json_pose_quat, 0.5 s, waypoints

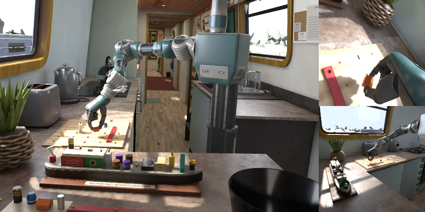R 449 -359 53, 3 0 -100, 96 -29 3, 11, tips 15 29 124, 15 66 125, 7 43 65, -10 41 58, -21 40 52. Base. Camera 1281 546 419, -80 -56 -21, -58 82 4
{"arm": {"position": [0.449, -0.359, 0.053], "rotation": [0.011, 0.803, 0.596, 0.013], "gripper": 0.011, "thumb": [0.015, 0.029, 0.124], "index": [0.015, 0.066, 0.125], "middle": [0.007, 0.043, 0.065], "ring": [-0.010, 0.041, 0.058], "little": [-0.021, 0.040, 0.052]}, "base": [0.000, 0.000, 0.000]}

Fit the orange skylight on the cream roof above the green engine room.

{"arm": {"position": [0.551, -0.259, 0.084], "rotation": [0.016, 0.877, 0.481, 0.012], "gripper": 0.000, "thumb": [0.016, 0.036, 0.123], "index": [0.016, 0.058, 0.123], "middle": [0.007, 0.045, 0.062], "ring": [-0.011, 0.043, 0.056], "little": [-0.021, 0.041, 0.051]}}
